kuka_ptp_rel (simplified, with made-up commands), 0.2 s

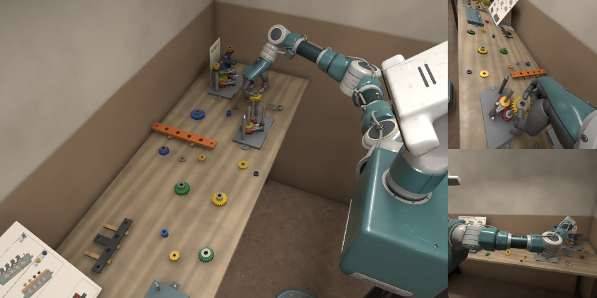R joints 48 74 -38 58 113 -86 -62, 484 -511 155, -13 15 -98, 71 71 1, 11, tips 17 28 107, 18 64 108, 6 45 63, -10 43 56, -22 42 50. Torso joints 751. Base. Camera 213 427 924, 26 -62 -74, -92 -39 0

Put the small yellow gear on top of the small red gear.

PTP_REL {A1 0.81, A2 -0.71, A3 -0.27, A4 -0.71, A5 -0.59, A6 -0.87, A7 0.49}
GRIP(0.0)
